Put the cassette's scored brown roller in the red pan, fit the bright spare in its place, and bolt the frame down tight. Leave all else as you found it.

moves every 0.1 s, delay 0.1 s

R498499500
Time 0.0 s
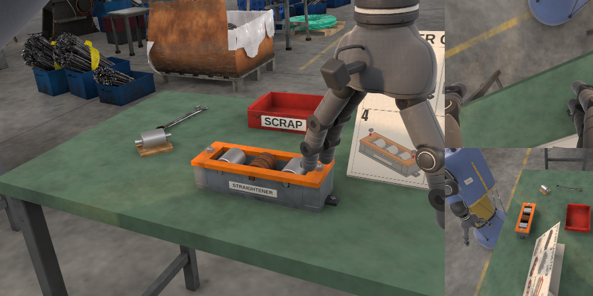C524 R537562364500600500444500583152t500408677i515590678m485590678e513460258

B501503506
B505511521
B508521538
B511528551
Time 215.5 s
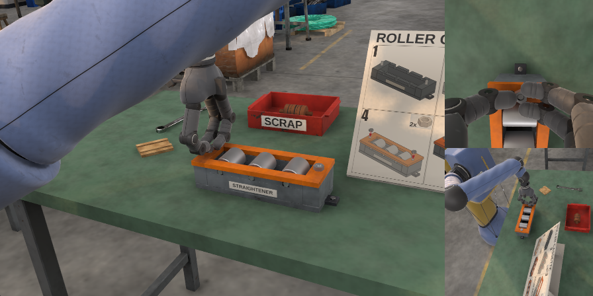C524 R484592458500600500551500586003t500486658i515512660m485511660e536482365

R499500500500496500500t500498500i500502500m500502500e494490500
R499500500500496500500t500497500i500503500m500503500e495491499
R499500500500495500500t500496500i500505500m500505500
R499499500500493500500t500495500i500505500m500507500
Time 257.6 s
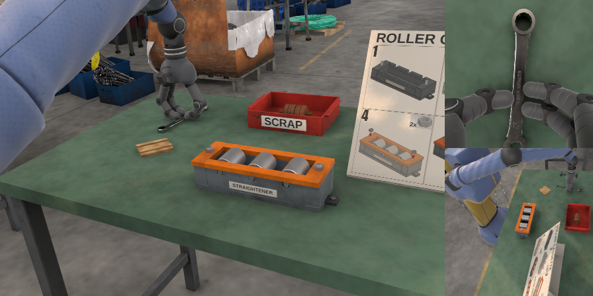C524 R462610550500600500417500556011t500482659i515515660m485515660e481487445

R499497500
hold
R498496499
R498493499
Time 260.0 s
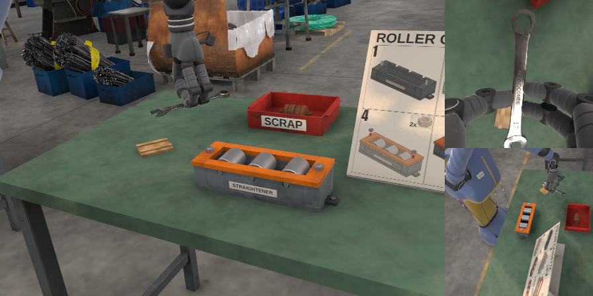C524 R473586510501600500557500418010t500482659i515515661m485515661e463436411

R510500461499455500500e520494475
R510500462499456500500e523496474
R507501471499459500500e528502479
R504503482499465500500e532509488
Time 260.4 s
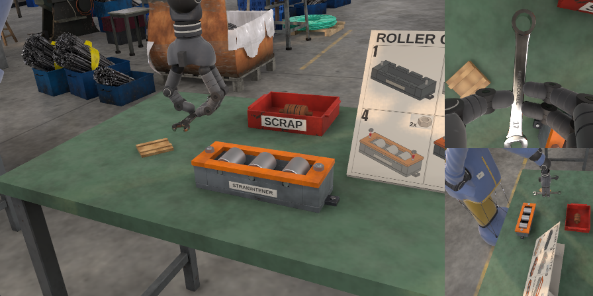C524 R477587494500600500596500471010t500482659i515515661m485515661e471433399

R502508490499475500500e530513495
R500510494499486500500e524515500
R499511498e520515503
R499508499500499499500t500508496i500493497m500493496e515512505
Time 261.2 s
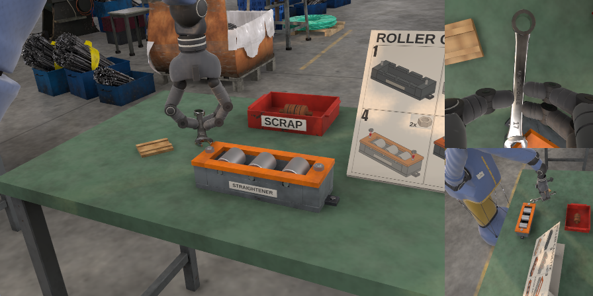C524 R479593488500600500600500510010t500482659i515514661m485515661e486439396

hold
R501499498500501498500e503503501
R502499496500501496500e504503500
R502498495501502495500e504503500
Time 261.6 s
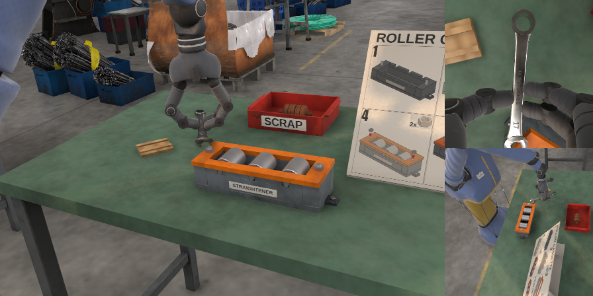C524 R480593488502600500600498509010t500482659i515514661m485515661e486439396

R501498496501502495500e504503501
R500499497500501496500e507506502
R500499499e509508501
hold
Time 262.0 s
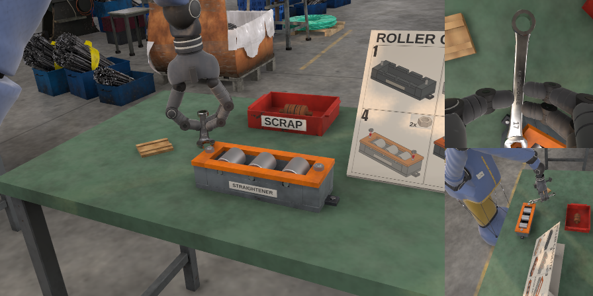C524 R481593486508600501599492507010t500482659i515514661m485515661e488440395

hold
hold
hold
hold
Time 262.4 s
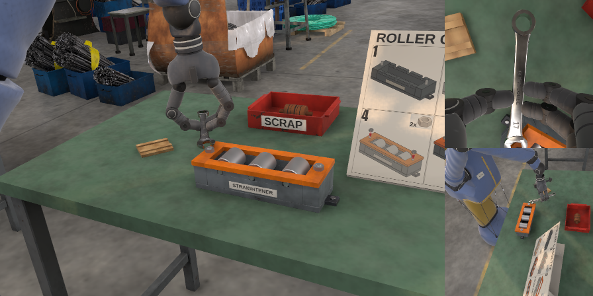C524 R481593486508600500599492507010t500482659i515514661m485515661e489441395

R499499499
R499499499500500499500e508506501
R498499498e512508500
R498499498500499499500e513509499
R499499498e512509499
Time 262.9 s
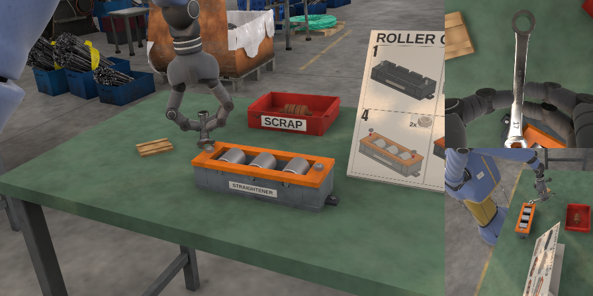C524 R481593486509600500599491507010t500482659i515514661m485515661e491443395

R501499498500501500500i500493496e514510499
Re514510499
R498498498500499500500e513510499
R497499497e511510499
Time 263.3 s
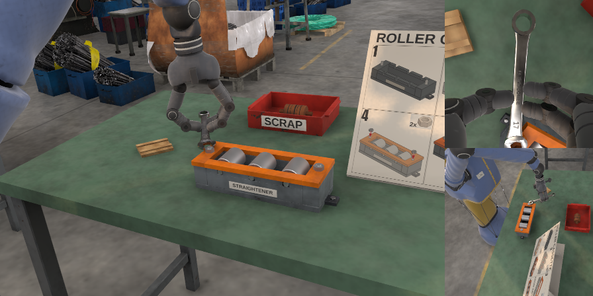C524 R481593485509600501599491507010t500482659i515514661m485514661e497446393

R499499497500500499500e512510499
R501499497e513511498
R500498497e514511498
R500499496e511509498
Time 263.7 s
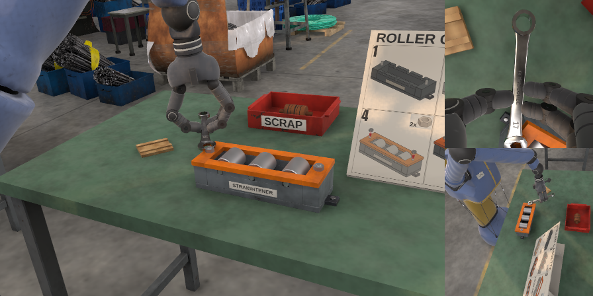C524 R481593484509600501599491507010t500482659i515514661m485514661e501449392

R500499496e507505498
R500498496e504502497
R501498496e503501497
R500498497e502501498
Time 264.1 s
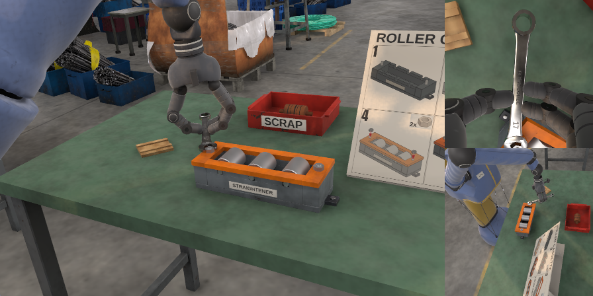C524 R482593483509600501599491507010t500482659i515514661m485514661e504451390

Re502502499
R499498500
hold
hold
R504497500501506502500
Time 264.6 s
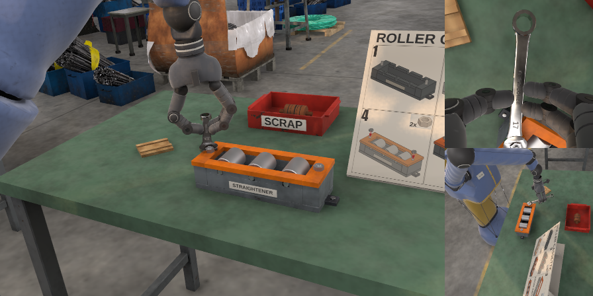C524 R482593482509600501599491507010t500482659i515514661m485514661e504451389

R510496500502512503500
R513496499503515503500
R512496498503515503500
R511496498503515503500e514507486
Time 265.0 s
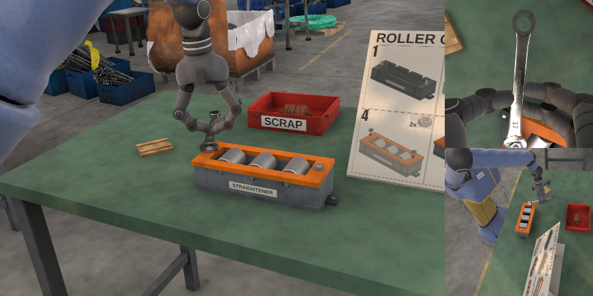C524 R486592482506600502600494493010t500482660i515514661m485514661e509454385

R512496497503515502500
R512496496502514502500
R511498496501514502500
R511499495501515502500
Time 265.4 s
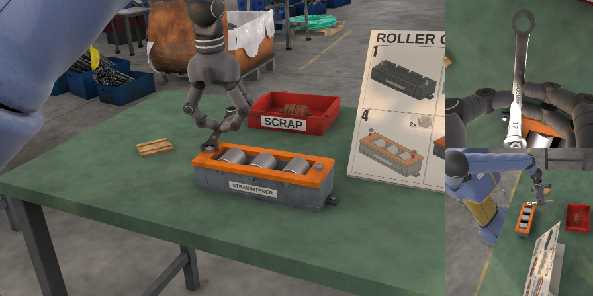C524 R491591481503600506596498471010t500482660i515514661m485514661e514456379

R511499495501515502500
R511498494501515502500
R511498493501514501500
R507498495500509501500t500507496i500495497m500496498
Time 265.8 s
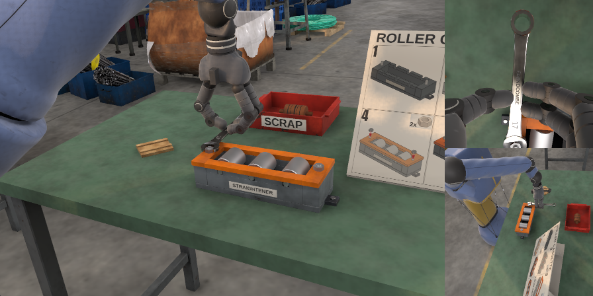C524 R496591479501600507587502451010t500481660i515513660m485513660e519459374

Rt500504497i500497498m500498499
hold
hold
R503498496500506499500i500499499m500499499
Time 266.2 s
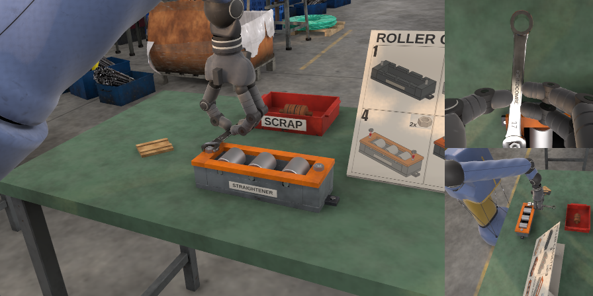C524 R498591478501600507583503444010t500480661i515513660m485513660e521460373

R507498493500512500500t500502499m500499500
R509498491500514500500t500501500i500501501m500500501e512511490
R510499490500514500500e517517489
R509499490500514500500e515515490
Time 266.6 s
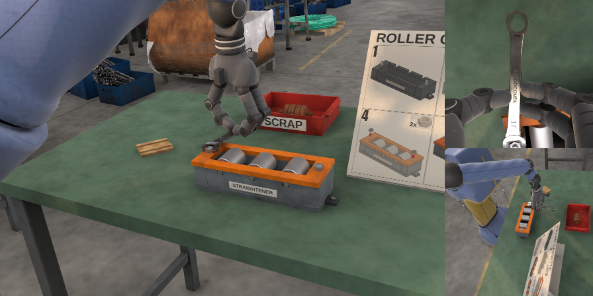C524 R500591476502600507575503433012t500477662i515512659m485512660e523462370

R508499490500514500500m500500499
R507498489500514499500t500506497m500500499
R507499488500515499500t500508496
R507499487499515500500t500510495
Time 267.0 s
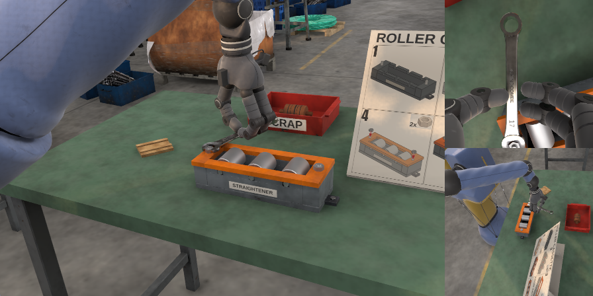C524 R504591472503600507560504420016t500474664i515512660m485512660e527466366

R506499487499513500500t500511494
R504499491499509500500t500512493
R501499495t500513492
Rt500514492
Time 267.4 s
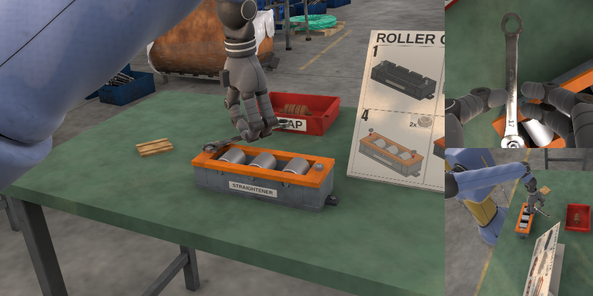C524 R506591468504600507545504411015t500474664i515512660m485512660e529467362

Rt500515492
Rt500515492
R500499495500502500500t500512492i500503500m500503500
R502498490500508500500
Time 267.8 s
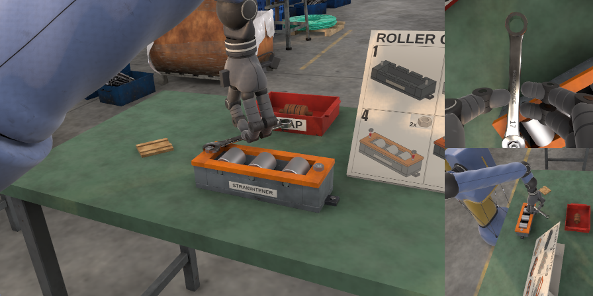C524 R506591468504600506544504410012t500478662i515512660m485512660e529467362

R503498486500512500500t500511491
R503498484500514500500
R502498484500514500500e502501490
R501498483499514500500
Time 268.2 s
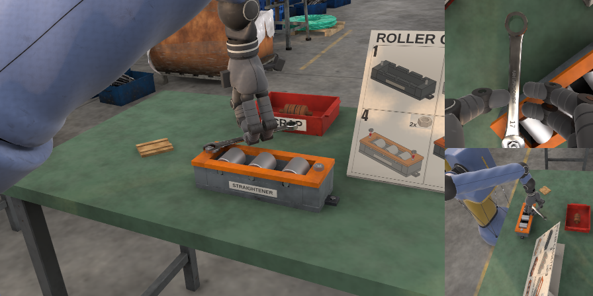C524 R507591465505600507530505405016t500477661i515515660m485515660e530468359

R500498483499514499500
R499498483500515500500t500514491
R498498483500515500500
R498498482499514500500
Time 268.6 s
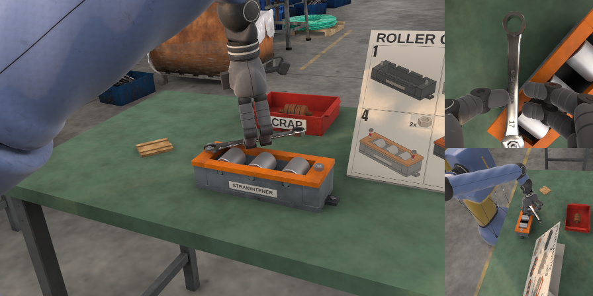C524 R508591460506600506510505401017t500475661i515515660m485515660e531468355

R497498482499514500500t500516490
R496498482499514500500
R495499484499512500500t500518489
R496499488499507500500
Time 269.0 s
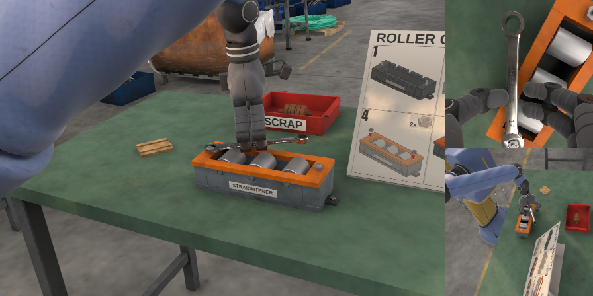C524 R508590455507600505489506401018t500474662i515515660m485515660e532469351

Rt500519488
Rt500520488
hold
R496499493500501500500t500521487
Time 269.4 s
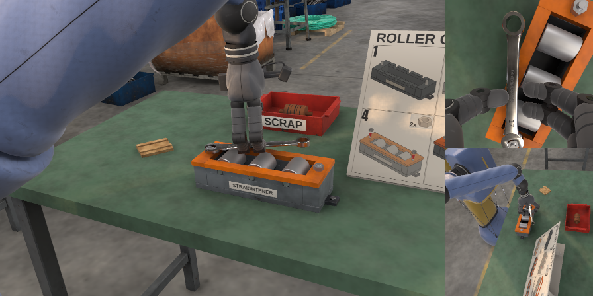C524 R507590453508600504483506402018t500475662i515515660m485515660e532469350

R496499491500504500500e500500497
R495499490499505500500t500521487
R495499489499506500500t500521486
R495500490499505500500t500522486
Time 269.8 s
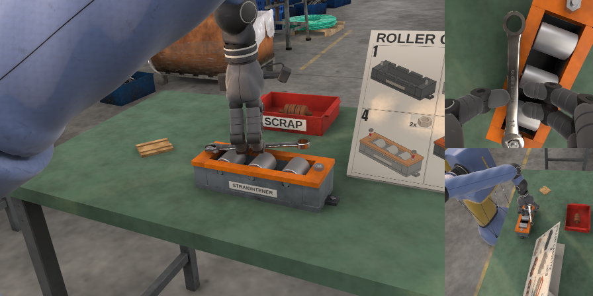C524 R507590452508600504478506403017t500475662i515515660m485515660e532469350

R495500491499503500500
hold
Rt500522485
hold
R495499493499501500500t500523485
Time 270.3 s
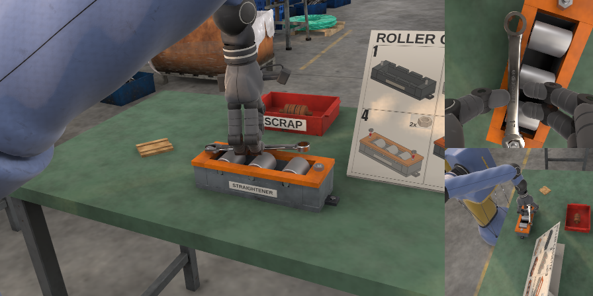C524 R507590451508600504474506404016t500476661i515515660m485515660e532469349

R495499491499503500500
R494499490499505500500t500523484
R493499489499506500500
R493499489499505500500
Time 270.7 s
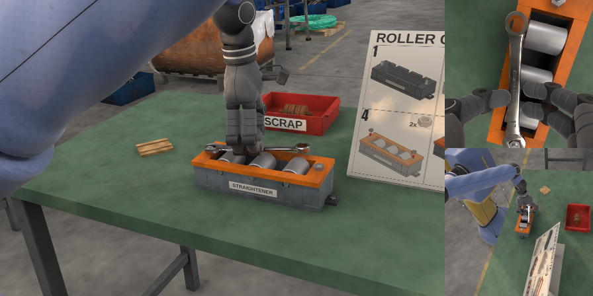C524 R507590451509600503469506405015t500477661i515515660m485515660e532469349

hold
hold
hold
R494500492499502500500
R493500490499504500500
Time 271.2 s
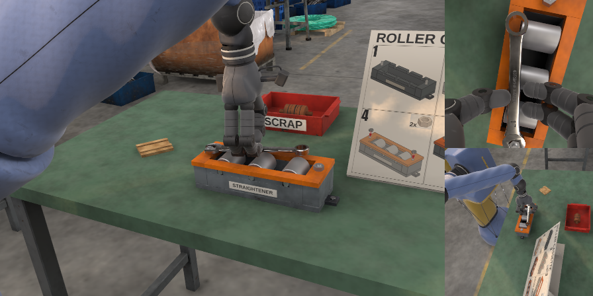C524 R506590450509600503465506406015t500477661i515515660m485515660e532469349

R492500489499505500500
R492500489500505500500
hold
R494499493499501501500
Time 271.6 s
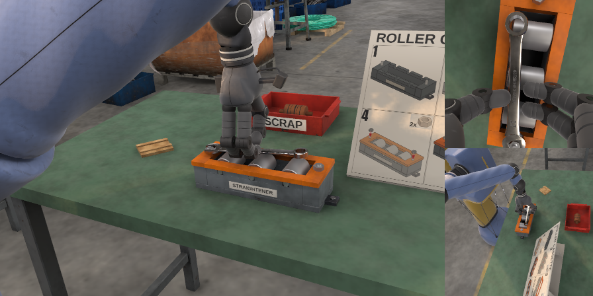C524 R506591448509600503459506409015t500477661i515515660m485515660e532469348

hold
hold
R493499492499501500500
R492499491499503500500
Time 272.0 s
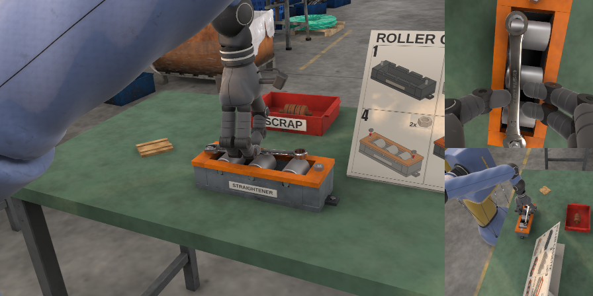C524 R506590448508600503458506410015t500478661i515515660m485515660e532469348

R492499491499504500500
R492499491499504500500
hold
R493500492499501500500
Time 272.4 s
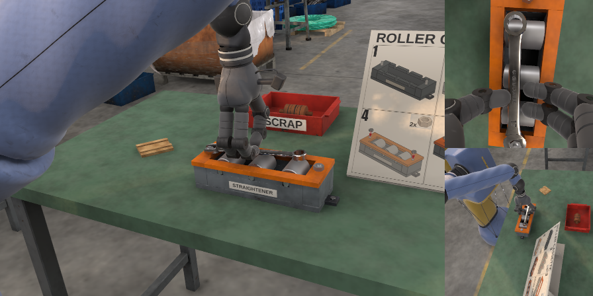C524 R505590447509600502453506412015t500477661i515515660m485515660e532469348

hold
hold
R495500494499499501500t500520485i500502500m500502500
R496501496498498501500e500501503
R497502498498497501500t500519486i500502500
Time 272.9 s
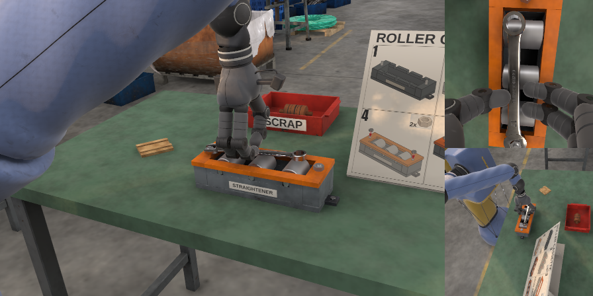C524 R505590447509600502453506412016t500477661i515515660m485516660e533470348

R498502500498497500500
R498502501498497500500t500517488
R498501501498497501500
R498501499498498501500t500513491
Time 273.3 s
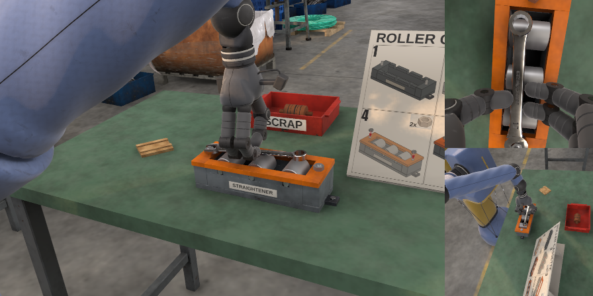C524 R506591449508600500456504410013t500481658i515517660m485517660e532469350

Rt500510493
R496499497t500509494
Rt500507495
Rt500506497i500496500
R497499498t500501501i500495500
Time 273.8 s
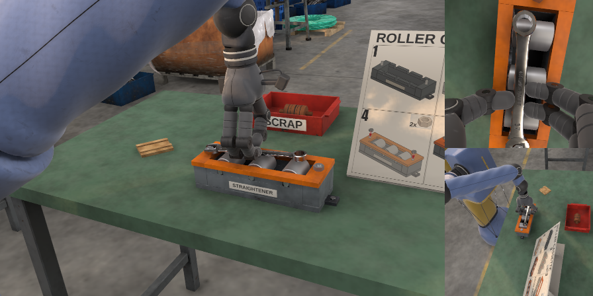C524 R506592449507600499457502410012t500483657i515517660m485517660e532470352

R497498499t500500501
R498498501500498500500t500502500i500500499m500499500
R499499502t500505497i500499498m500497498
Rt500508496i500497498m500495498
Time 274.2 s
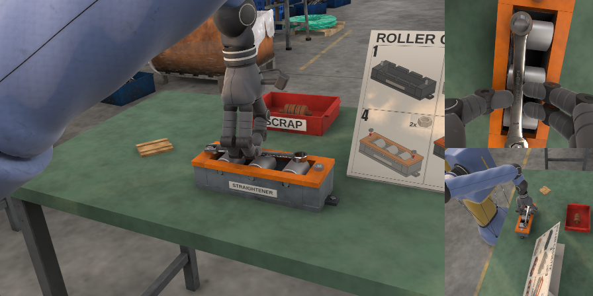C524 R506592449507600499458502409012t500481659i515514660m485517660e532470352

Ri500495498m500495498
Rt500507496
Rt500508496i500494497m500495498
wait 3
R499498500
R499498501500499499500
